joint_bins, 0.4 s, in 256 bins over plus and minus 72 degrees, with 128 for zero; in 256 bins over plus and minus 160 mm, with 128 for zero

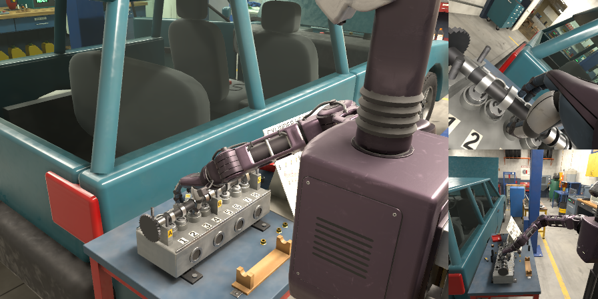R joints 73 51 -101 93 25 -42 78, 588 -222 954, 19 1 -98, 98 0 19, 43, tips 13 12 105, 20 67 105, 6 67 105, -9 34 55, -18 33 50. Torso joints 777. Base. Camera -105 471 1559, 58 -70 -41, -76 -64 2

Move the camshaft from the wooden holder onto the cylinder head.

128 128 128 128 127 127 128 105 128 131 128 128 123 128 128 123 128 128 128 128 128 128 128 128 128 128 128
